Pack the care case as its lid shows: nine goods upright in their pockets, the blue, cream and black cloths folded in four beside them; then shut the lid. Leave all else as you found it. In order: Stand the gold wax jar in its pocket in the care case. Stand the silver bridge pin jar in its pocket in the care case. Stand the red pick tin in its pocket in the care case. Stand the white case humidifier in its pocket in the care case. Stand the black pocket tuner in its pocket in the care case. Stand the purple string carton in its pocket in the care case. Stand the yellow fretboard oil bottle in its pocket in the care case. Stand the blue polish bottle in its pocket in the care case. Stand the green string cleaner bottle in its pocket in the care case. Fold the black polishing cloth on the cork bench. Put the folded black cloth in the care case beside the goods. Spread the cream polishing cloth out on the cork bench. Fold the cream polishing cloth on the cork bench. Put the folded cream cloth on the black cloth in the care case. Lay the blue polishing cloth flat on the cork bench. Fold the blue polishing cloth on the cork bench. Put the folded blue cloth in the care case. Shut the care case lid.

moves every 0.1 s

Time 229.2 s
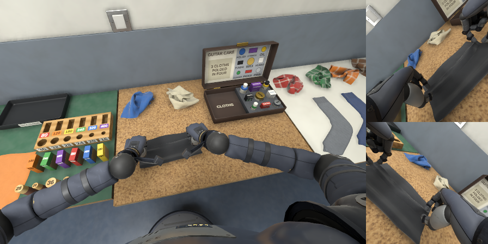C555 R510659335493599514455484588004t515533624i516560625m506544574r490540566l479539560e601607282 L460659322499599516502516401003t515466624i516440625m506456574r490459566l479461560e391609249 E492555

R498501492506500504500t500501501m500500501 L505501493507500500500t500501500
R499501496504500502500t501505499i501494499m500499500r500500499l500500499 L503501496504500500500t501490497i502511497m500500498r500500498l500500498
R500501498t500502500i500499500r499500500l500500499 Lt500498500i500501500m500500499r500500499l500500499
Rl501500500 Lt501491498i501508497m500500498r500500498l500500499
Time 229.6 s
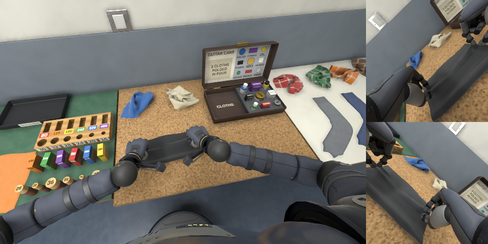C555 R510659333490598519455479587000t515536624i516557625m506543574r490540566l479539559e603608278 L461659320499598521502521402000t515461623i517445624m506456573r490459565l479461559e392611246 E492555

Rl500500501 Lt500504502i499495502m500500501r500500501l500500501
Rt500498500i500502500 Lt500502501i500499501
R500500499499500499500i500502500r501500500 L500500499t500504501i500498501
R501500498498500499500t500497500i500503500 L499500498499500500500t499504500i499497500
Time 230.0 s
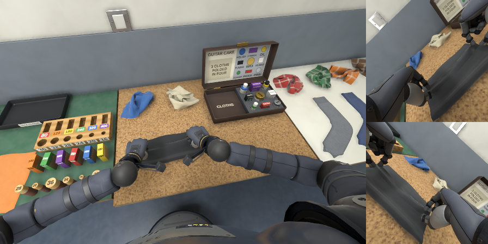C555 R510659333491598518455480587002t515534624i516559625m506543574r490540566l478539560e603608278 L461659320499598520502520402000t515463624i516444625m506456574r490459566l478461559e392611246 E492555

R502500497497500499500t500496500i499504500 L499500496497500500500t500506500i499494500
R503501496496500498500i499504500 L499500496496500500500
R504501496496500498500t500496500i499505500e502495506 L499501495495500500500t500506501i499493501
R504501496496500498500 L499501495495500500500
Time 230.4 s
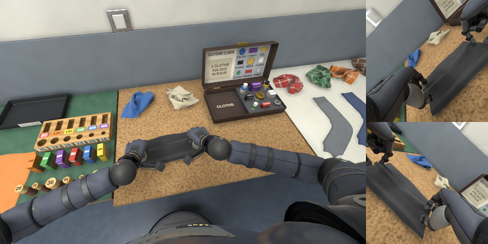C555 R511659331493599513455486588008t515530624i515564625m506543574r491540566l479539560e603607280 L461659318499599514502514401008t515470624i515437625m506456574r490459566l478461559e391610247 E492555

R503501496496500498500t500495500i500505500 L499501495495500500500t500506500i500494500
R503501496496500498500t500497500i500503500 L499501494496500499500t500502500i500498500
R503501496496500498500t500494500i500506500 L499501494496500499500t500506500i500494500
R503501496496500498500t500497500i500503500 L500501494495500500500t500503500i500497500
